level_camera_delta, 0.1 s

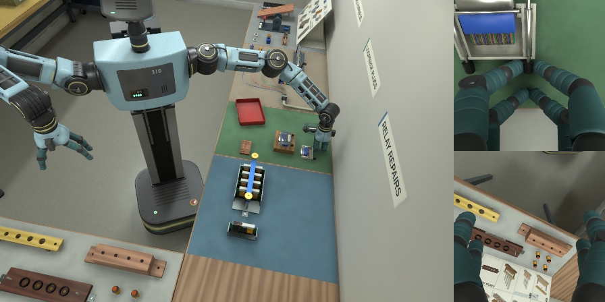R -462 720 534, 0 100 0, 95 0 31, 112, tips 19 -66 131, 19 66 131, -19 66 131, -19 -66 131. L 476 1033 854, 10 100 -2, 21 0 98, 8, tips 18 11 132, 19 -13 132, -19 -8 131, -19 7 131. Base. Camera 1051, 3 78 62, 100 -4 0

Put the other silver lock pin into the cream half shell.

R500500500 L500492500500500500515t500511499i500491499m500489500r500512500 B500500500
